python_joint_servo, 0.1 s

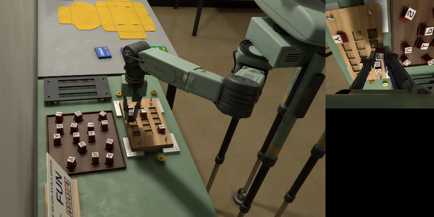R joints -56 111 89 121 72 80 -145, 631 -43 87, 0 0 -100, 99 -14 0, 20. Torso joints 618. Base. Camera 881 838 879, -30 -71 -63, -95 28 14
arm.servo_j([-0.983, 1.941, 1.562, 2.117, 1.251, 1.392, -2.536])
arm.gripper.move(0.020)
torso.move(0.618)
base.move(0.000, 0.000, 0.000)

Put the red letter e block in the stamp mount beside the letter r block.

arm.servo_j([-0.977, 1.956, 1.577, 2.162, 1.254, 1.357, -2.690])
arm.gripper.move(0.010)
